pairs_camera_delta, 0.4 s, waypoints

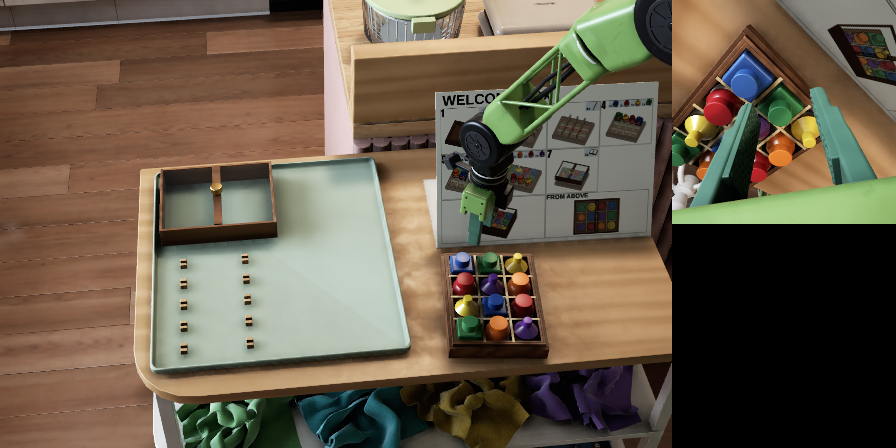R 263 16 1838, 0 69 72, 50 -63 60, 45. Base. Camera 1436, 0 -69 -72

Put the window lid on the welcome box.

position x=-146 y=-39 z=+39 rotation rx=+0.3 ry=-8.8 rz=-9.0 | base forward=+0 left=+0 turn_left=+0.0
